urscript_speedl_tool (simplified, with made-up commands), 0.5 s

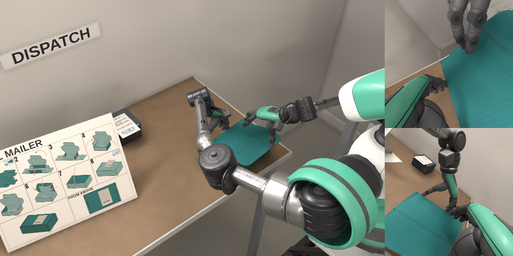R 234 986 1005, -14 99 6, -69 -14 71, 96, tips 15 -12 123, 21 106 124, 4 107 126, -12 107 122, -28 104 102. L 98 1064 1079, -5 98 -17, -63 -16 -76, 96, tips 15 12 123, 22 -106 124, 4 -107 126, -12 -107 121, -28 -103 103. Base. Camera 1137, 1 69 72, 100 -1 0

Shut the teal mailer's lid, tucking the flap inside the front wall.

right: speedl(in_tool([0.000, -0.026, 0.031, 0.26, 0.00, -0.01]), a=5)
right: rq_move(0)
right: set_thumb([0.000, 0.000, 0.000])
right: set_index([0.000, 0.000, 0.000])
right: set_middle([0.000, 0.000, 0.000])
right: set_ring([0.000, 0.000, 0.000])
right: set_little([0.000, 0.000, 0.000])
left: speedl(in_tool([0.000, 0.000, 0.000, 0.00, 0.00, 0.00]), a=5)
left: rq_move(0)
left: set_thumb([0.002, -0.006, 0.000])
left: set_index([0.000, 0.000, 0.000])
left: set_middle([0.000, 0.000, 0.000])
left: set_ring([0.000, 0.000, 0.000])
left: set_little([0.000, 0.000, 0.000])
set_base([0.000, 0.000, 0.000])
